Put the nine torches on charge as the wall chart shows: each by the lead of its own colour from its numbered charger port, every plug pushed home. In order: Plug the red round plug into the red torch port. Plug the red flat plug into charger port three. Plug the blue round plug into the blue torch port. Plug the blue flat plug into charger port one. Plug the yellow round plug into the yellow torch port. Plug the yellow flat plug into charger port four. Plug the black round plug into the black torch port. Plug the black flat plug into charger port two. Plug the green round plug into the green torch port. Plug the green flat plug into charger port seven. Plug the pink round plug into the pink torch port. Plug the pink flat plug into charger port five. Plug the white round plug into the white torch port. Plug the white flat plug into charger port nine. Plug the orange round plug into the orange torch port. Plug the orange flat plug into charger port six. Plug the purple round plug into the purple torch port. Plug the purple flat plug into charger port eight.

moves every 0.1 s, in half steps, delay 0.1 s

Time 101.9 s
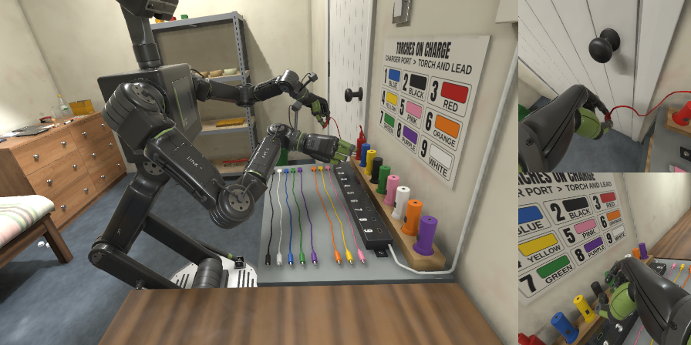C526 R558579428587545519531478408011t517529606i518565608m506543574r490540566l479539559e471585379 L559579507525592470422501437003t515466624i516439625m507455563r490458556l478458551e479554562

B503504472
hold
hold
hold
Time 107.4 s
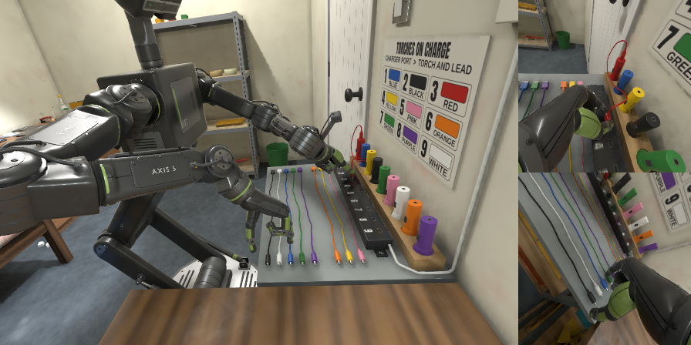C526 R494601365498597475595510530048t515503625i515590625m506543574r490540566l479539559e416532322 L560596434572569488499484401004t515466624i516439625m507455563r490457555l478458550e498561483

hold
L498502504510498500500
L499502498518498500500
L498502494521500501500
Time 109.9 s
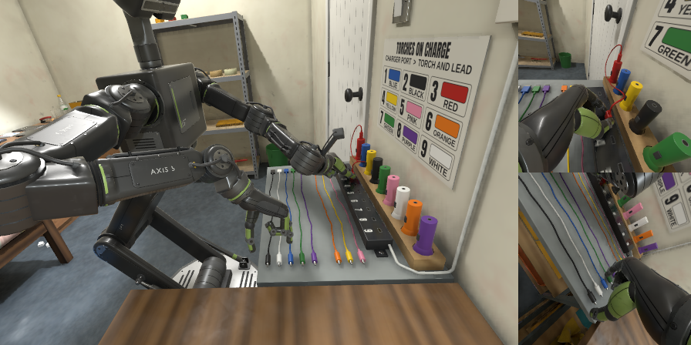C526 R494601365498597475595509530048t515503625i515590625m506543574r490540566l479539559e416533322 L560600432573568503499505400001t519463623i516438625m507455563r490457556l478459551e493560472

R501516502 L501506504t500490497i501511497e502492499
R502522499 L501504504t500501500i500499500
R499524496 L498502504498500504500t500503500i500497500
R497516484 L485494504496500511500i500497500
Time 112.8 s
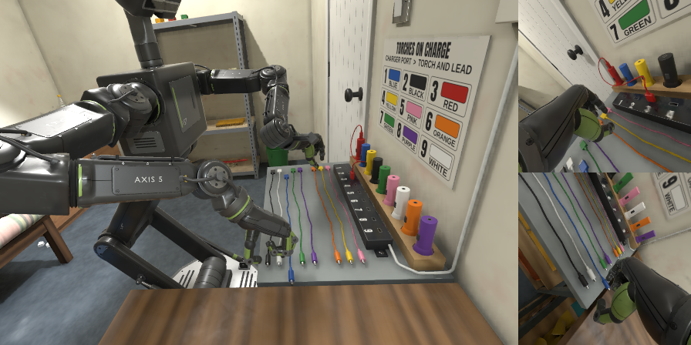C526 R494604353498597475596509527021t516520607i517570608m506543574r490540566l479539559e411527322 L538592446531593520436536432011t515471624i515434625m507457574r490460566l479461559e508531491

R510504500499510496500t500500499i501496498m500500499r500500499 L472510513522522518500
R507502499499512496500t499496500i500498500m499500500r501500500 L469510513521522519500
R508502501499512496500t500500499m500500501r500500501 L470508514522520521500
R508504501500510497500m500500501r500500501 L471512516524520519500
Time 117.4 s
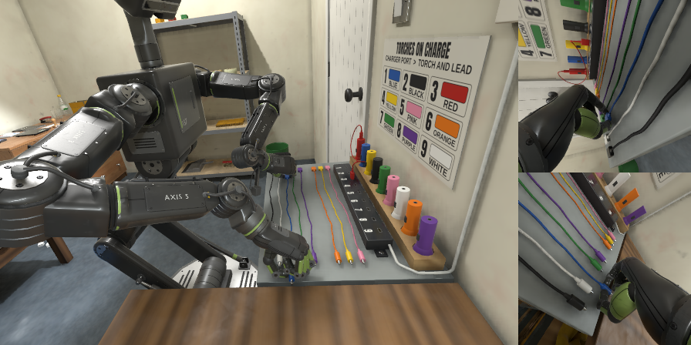C526 R503613349501597475600498497000t518535606i518558607m506543569r490540561l479540555e419538323 L512609457511571570401508507003t512465624i515438627m507456569r490460561l479460555e507538487

R497490503i501494498m500500497l500500498 L497494505m500500497r500499497l500500498
R497478503 L495482504e501482494
R499464506i501495498m500500497r500501498l500501498 L497468500t502489497i502514495m500500497l500499498e502464493
R499460508t500502499i500497498m500501498 L496460495t501492498i501509497m500499498r500499499e501464492
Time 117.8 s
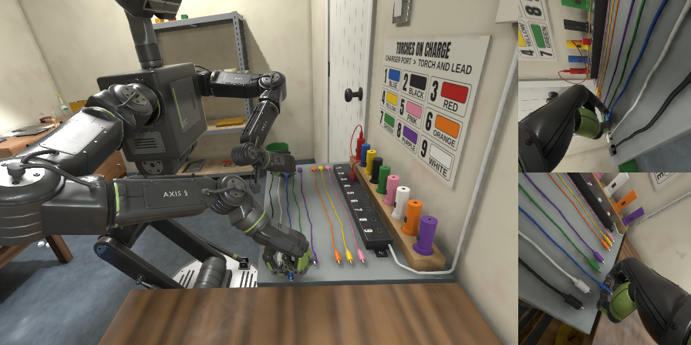C526 R503610349501597475600499497000t518535606i519557608m506543566r490540559l479540553e418537323 L512607457510571570400507507003t513466624i516440627m507456566r490459558l479460553e507537487

R499464508i500497499m500501499 L498464494t501493498i501508497m500499499r499498500e501468494
R498472507m500501501r499501500l500500501 L499472496m500500501l500500501e499474493
R498484504m500500502r499501501 Li501508498m500501502r500499501e498484491
L498494501r500500501
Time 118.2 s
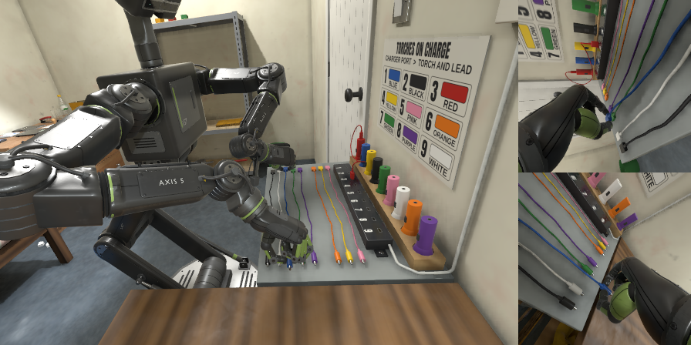C526 R503604350500597475600499497001t518535606i518557608m506545565r490541558l478541552e417534322 L511600456510571570400507507005t513467625i516440626m507455565r490458558l478459552e507530486

hold
hold
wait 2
R497486505502502496500t500503499i501496498 L493486498t501490497i501510497
R496472511505504493500t500504499m500500499r500501499e493494501 L491474495t501489497m500499499e497478490
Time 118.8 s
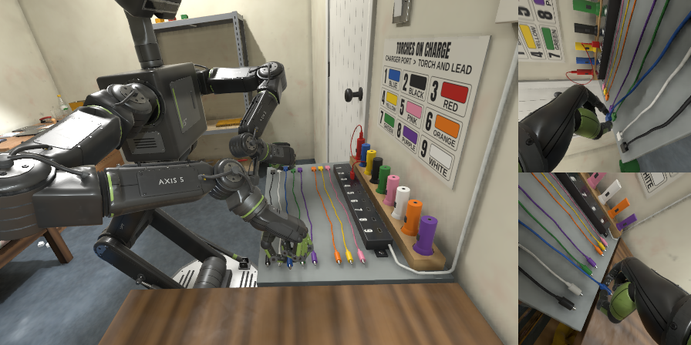C526 R503604350500597475600499497001t518535606i518557608m506544566r490542559l478541553e417534322 L511600456510571570400506507004t513467625i516440626m507456566r490458558l478459553e507529486

R501460523512508490500i501495497l500500499e492488499 L490464498496498498500r500500499l501499499e498464494
R508456538520512486500l500501499e500492500 L492460506493494498500i502511497e502462506
R526460554522516482500 L505466522488490495500
R539474566523518481500 L515480537484488493500
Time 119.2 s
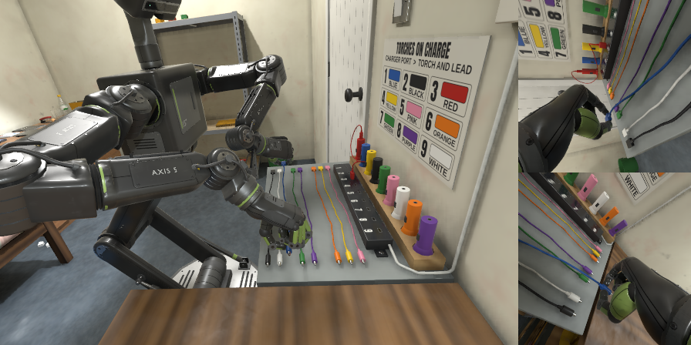C526 R504597355507598483599492491001t517535606i519557608m507544565r490542558l478541552e416532322 L509593456509573568400507505004t512467624i515440626m507455565r490458558l479459552e507522485

R547478573525518480500 L520486543481486492500e509474549
R547480573528518480500m500501499r500500499 L520486543481484492500e504460543
R547480573526518478500 L518486544481484492500e500456541
R547480570526518478500 L518488544480486491500e502468553
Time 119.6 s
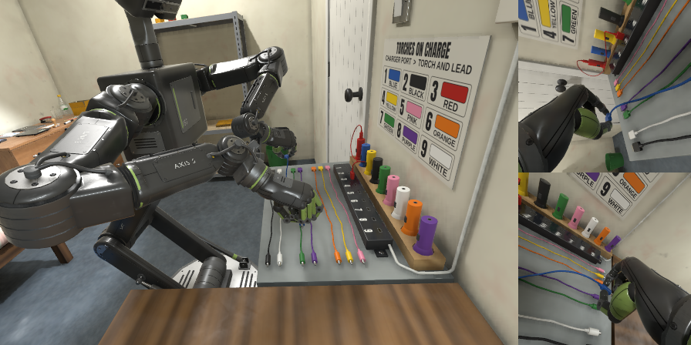C526 R514592370520598499595481475001t517535606i518557608m507544565r490542558l478542552e426541324 L514590463507581558401513494004t512467624i516440626m507455565r490458558l479458552e509516496

R546482571526518478500 L518488544480486491500e503482560
R547482573525518480500 L518488544478484492500m500500499r500499499e501488564
R547482576525518480500 L518488544479484494500e499494568
R548482574525518480500 L520488546481486492500e497504572
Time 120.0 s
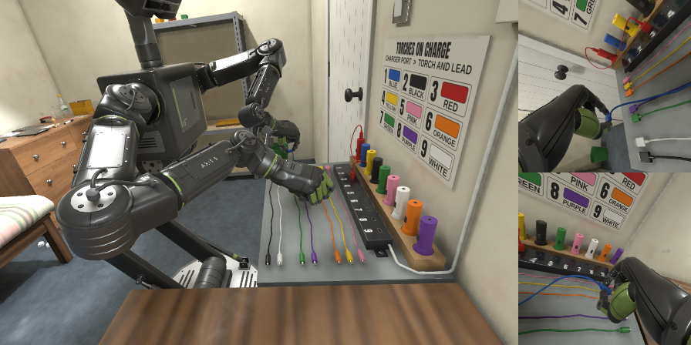C526 R526588385535592514587473458001t517535606i518557608m507545564r490542557l478542552e438552329 L518588472506589545403516481004t512467624i516440626m507455565r490458557l479458552e509511508

R547482573526518478500 L518488544480486491500
R545482574526518478500e558552558 L518488544480486491500
R544482573525518480500e558548564 L518488544480486491500
R545482574525518480500e556548571 L520490546480484491500
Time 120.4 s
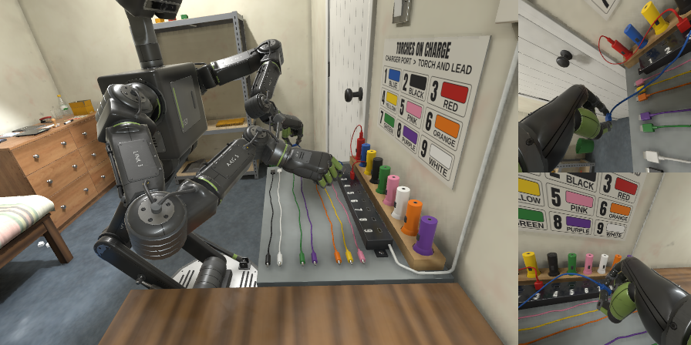C526 R537584401552582525576470442001t517535606i518557608m507545564r490542557l478542552e451564340 L523586480507594532407518468004t512467624i516440626m507455564r490457557l479458552e508511524

R547482576526518478500e551548577 L518490544480484491500
R547484576526518478500t501505498e547544583 L518490544481486492500
R545484574525518480500e543538587 L517488546481486492500
R545484574525518480500m500500499l501500499e539534592 L517488546480486491500
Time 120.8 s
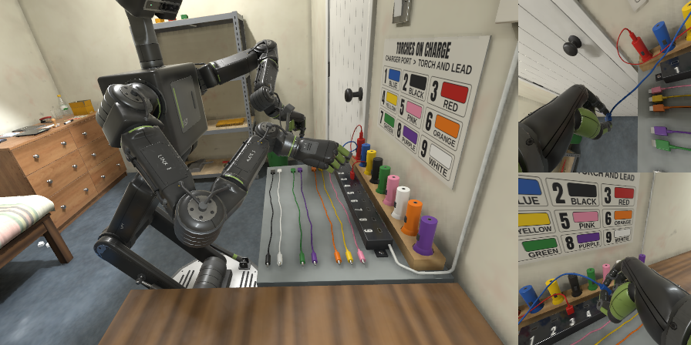C526 R548580417567567531562472427001t517535606i518557608m507545564r490542557l478542552e463574356 L527585489510598518412517455004t512467624i516440626m507455564r490457557l479458552e504511538

R547484573526518478500t501504498e536526594 L517488543480484491500
R547484573526518478500t501505498e535520596 L517490543480484491500
R545482574526518478500t501506498i501494497r500501499e532512598 L519488542480486491500
R545484574525518480500t501507497i501493496e528504601 L517490543481486492500
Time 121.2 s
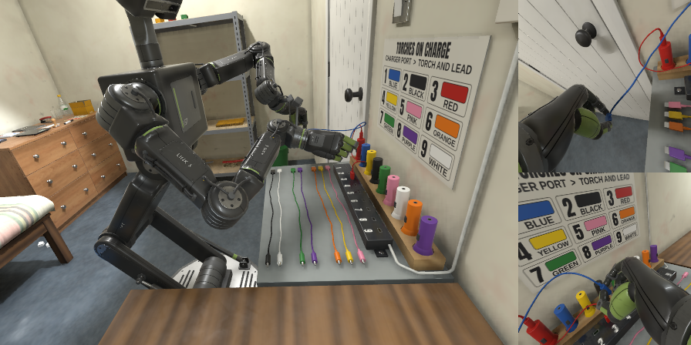C526 R560577433580550532548479415001t518535606i518557608m507545563r490542557l478542551e471580376 L532583498515599504419514443004t512467624i516440626m507455564r490457557l479458552e497512552

R546486571525518480500t501508497e526496601 L517488543481486492500
R547492567525518480500t501508496i502492495e524486599 L516490541480484491500
R551502556523516481500t501509496i502491495e529472585 L517488540480484491500
R551512543520514483500e532458570 L517490540480486491500
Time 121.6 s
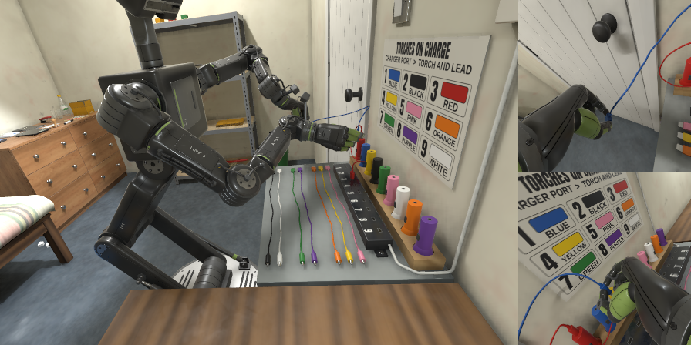C526 R571574448591531528533490406000t518536606i518557608m507545563r490543556l478542551e477579398 L536581507520598491427509433004t512467624i516440626m507455564r490457557l479458552e488514564

R540518527515510487500e528460550 L517490540480486491500
R527520514511506494500e519468533 L515490537482486491500
R513516503506504498500e508482516 L510490528486490493500
R503508497e507488505 L507492518492494496500
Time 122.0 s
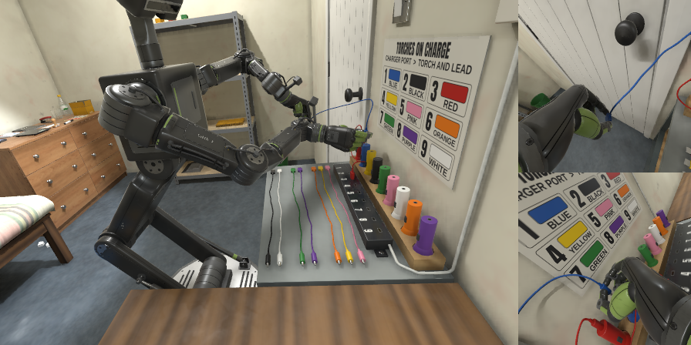C526 R580577456595519524525498403000t518536606i519557608m507545563r490543556l478542551e483572409 L541579516528594479434503425004t512467624i516440626m507455564r490457557l479458552e479517573

Rt501507496i501492495 L502496506496496498500
Rt501504498i501494497m500500499 L498498501
R497498497t500503499i500495498
Rm500500501
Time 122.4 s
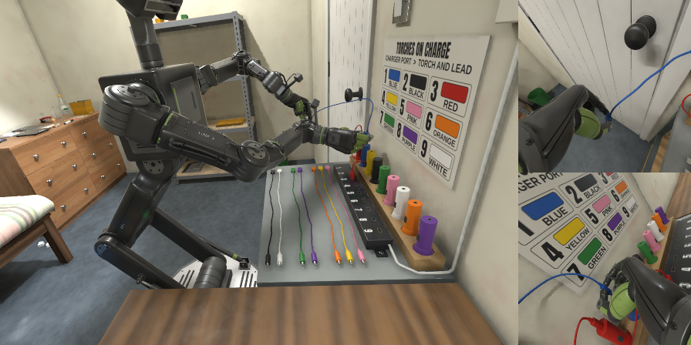C526 R581578456595519523524499403000t518536606i519557608m507545563r490543556l478542551e484570410 L542578518530592476437500422004t512467624i516440626m507455564r490457557l479458552e476518575

Ri501495497m500500501
Rt501504498 Lt503489497i501510497
R496498495 L499496496
R498498494 L498496494
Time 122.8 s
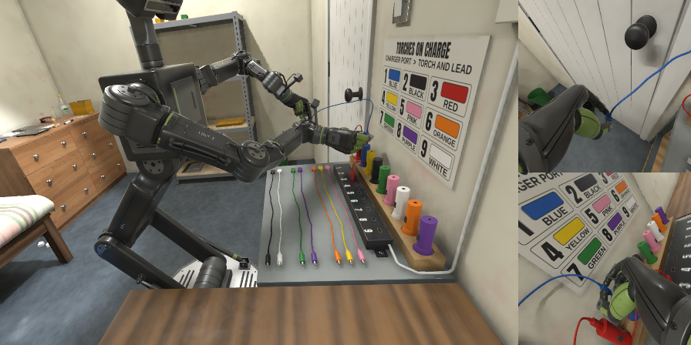C526 R581578456595519523524499403001t518535607i519557608m507545563r490543556l478542551e484570410 L542578518530592476437500422004t512467624i516440626m507455564r490457557l479458552e476518575

hold
L497498497
hold
hold
R496502498500500497500
